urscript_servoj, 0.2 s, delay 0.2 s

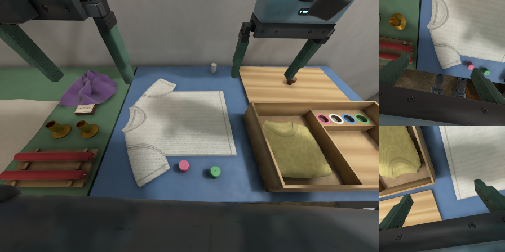R joints 152 35 -91 101 -65 100 -111, 483 -148 188, 0 0 -100, 0 100 0, 110. L joints 157 41 -82 114 124 -105 79, 400 167 233, 0 0 -100, 0 -100 0, 110. Torso joints 267. Base. Head 2 57. Camera 227 2 354, 55 2 -84, 4 -100 0
servoj([2.6601, 0.6084, -1.5865, 1.7710, -1.1398, 1.7381, -1.9453]) # right
rq_move(0) # right
servoj([2.7361, 0.7188, -1.4376, 1.9816, 2.1610, -1.8311, 1.3710]) # left
rq_move(0) # left
set_torso([0.267])
set_base([0.000, 0.000, 0.0000])
set_head([0.0383, 0.9917])

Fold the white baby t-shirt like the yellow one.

servoj([2.6616, 0.6097, -1.5855, 1.7756, -1.1396, 1.7369, -1.9420]) # right
servoj([2.7376, 0.7200, -1.4368, 1.9844, 2.1625, -1.8314, 1.3730]) # left
set_base([0.019, -0.010, 0.0499])
